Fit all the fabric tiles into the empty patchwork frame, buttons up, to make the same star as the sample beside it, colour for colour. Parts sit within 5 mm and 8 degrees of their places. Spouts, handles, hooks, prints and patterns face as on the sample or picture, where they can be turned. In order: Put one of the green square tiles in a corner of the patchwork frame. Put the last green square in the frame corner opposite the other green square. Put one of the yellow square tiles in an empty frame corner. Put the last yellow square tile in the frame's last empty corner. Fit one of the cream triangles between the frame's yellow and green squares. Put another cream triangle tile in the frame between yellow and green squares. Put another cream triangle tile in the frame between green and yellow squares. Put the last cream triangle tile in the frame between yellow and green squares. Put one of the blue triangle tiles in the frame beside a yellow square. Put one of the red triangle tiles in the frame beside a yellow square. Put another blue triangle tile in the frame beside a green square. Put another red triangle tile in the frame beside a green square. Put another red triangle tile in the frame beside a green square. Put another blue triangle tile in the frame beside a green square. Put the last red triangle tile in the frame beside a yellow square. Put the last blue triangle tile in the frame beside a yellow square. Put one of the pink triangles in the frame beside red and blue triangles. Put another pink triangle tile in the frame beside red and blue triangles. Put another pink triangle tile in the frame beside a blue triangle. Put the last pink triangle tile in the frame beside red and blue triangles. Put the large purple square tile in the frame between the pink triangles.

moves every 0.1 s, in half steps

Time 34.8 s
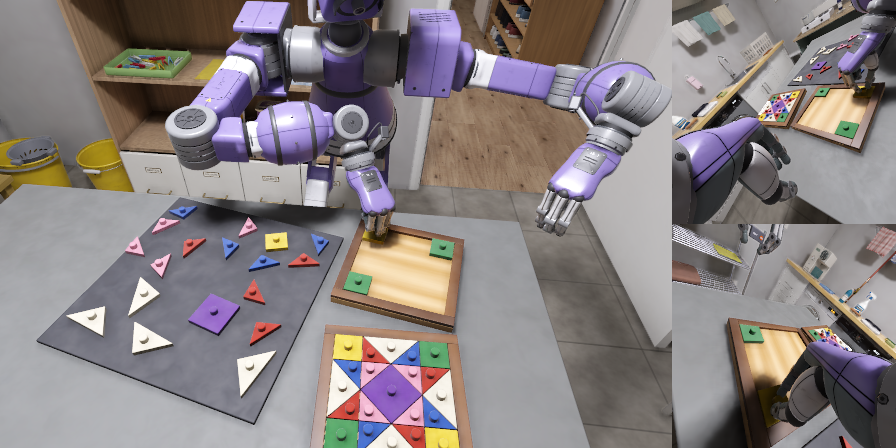C541 R520648412500600500545499411004t516529625i517554625m507544567r490542559e433602424 L594621391500600500573500568025t515473624i521433625m504433625r488433622e628598472

R500504500500498500500t499500500i500499500
Rt500499500i500501500
Rt500498500i500502500
Rt501497500i500502500
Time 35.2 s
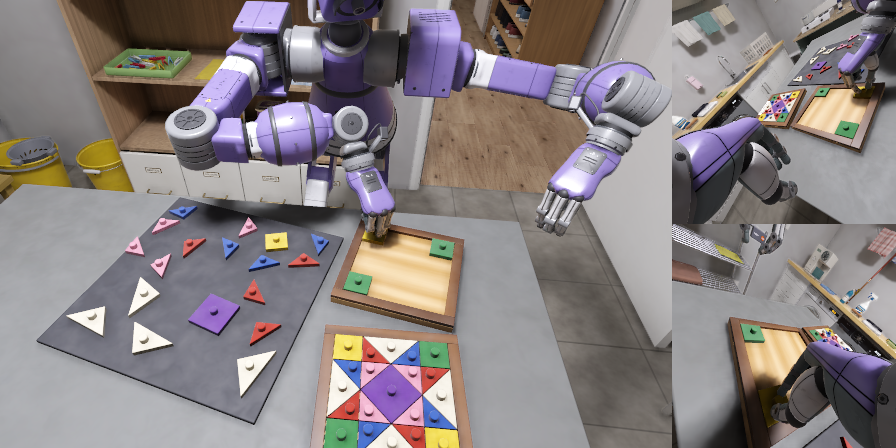C541 R520649412500600500546499411007t515528625i516555626m507544567r490542559e433602424 L594621391500600500573500568025t515473624i521433625m504433625r488433622e628598472

Rt501497500i500503500
Rt500494500i499512500m500500502r500499503
R500498500t500496500r500499505
R500486500i499508500r500499505
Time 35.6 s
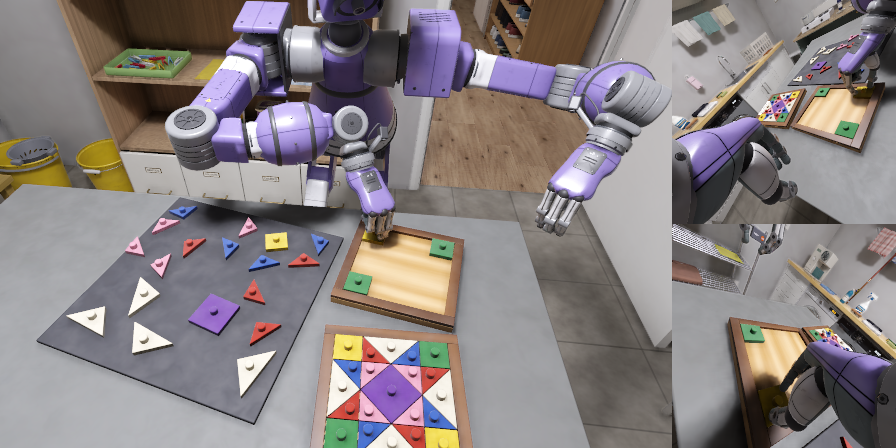C541 R520649412500600500546500411017t515523625i516566626m507544568r490540563e433602424 L594621391500600500573500568025t515473624i521433625m504433625r488433622e628598472

R496472501500498500500t500501500m500500502r500500504
R479470501500494500500t500503500r500500502
R461474498500488500500t500504500m499500502e450474516
R439486496500484500500m499500502
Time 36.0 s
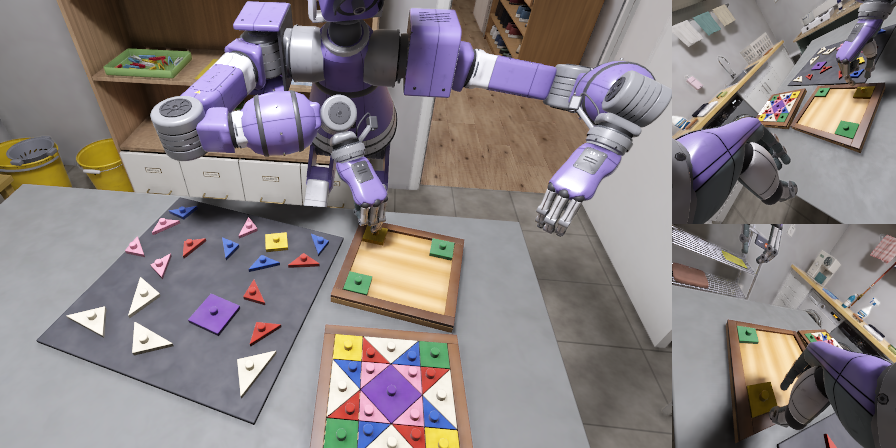C541 R514642411501600499552499414015t515526625i515567626m506544570r490540565e427598426 L594621391500600500573500568025t515473624i521433625m504433625r488433622e628598472

R421496495500484500500m500500502
R408500496502484501500m500500502
R400500494502484501500m500500502
R396500495500482500500m500500502e401484585
